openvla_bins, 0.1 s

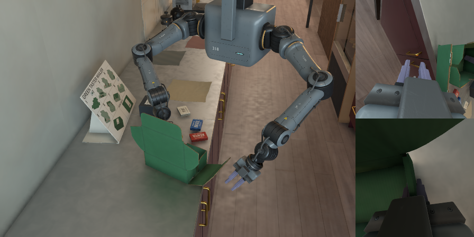R -111 167 1650, -19 94 28, -82 -31 49, 13. L 218 266 1434, -56 68 47, -63 -72 30, 26. Base. Camera 1063, -4 -83 -55

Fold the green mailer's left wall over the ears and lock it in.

128 128 128 128 128 128 19 122 125 129 128 129 128 93 128 128 128
